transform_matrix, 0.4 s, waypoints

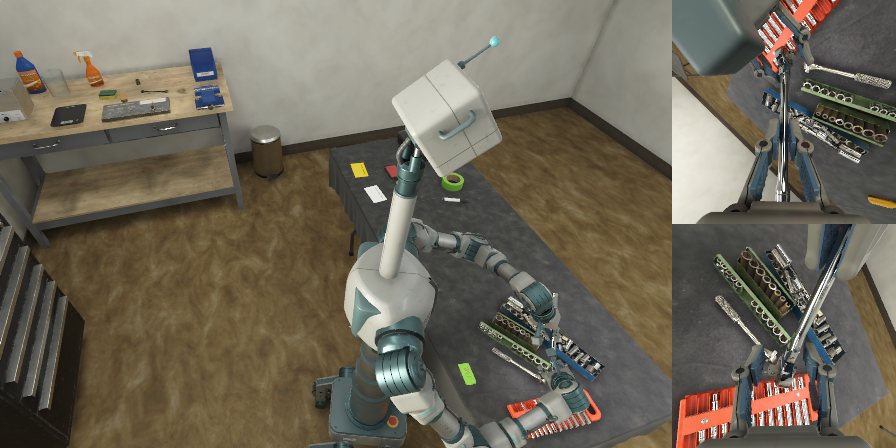R 569 -16 151, 19 73 -66, 88 17 44, 50. L 556 47 242, 52 -6 -85, -74 47 -48, 11. Base. Camera -98 -693 1427, -5 71 -71, 100 9 1
right matrix: -0.434 0.882 0.186 0.569 0.664 0.173 0.727 -0.016 0.609 0.439 -0.661 0.151; gripper: 0.050
left matrix: -0.433 -0.737 0.519 0.556 -0.879 0.473 -0.062 0.047 -0.200 -0.483 -0.853 0.242; gripper: 0.011
base: 0.000 0.000 0.000

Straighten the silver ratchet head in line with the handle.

right matrix: -0.349 0.925 0.153 0.557 0.683 0.139 0.717 -0.048 0.642 0.355 -0.680 0.180
left matrix: -0.463 -0.693 0.552 0.553 -0.860 0.502 -0.090 0.048 -0.215 -0.517 -0.829 0.242; gripper: 0.000
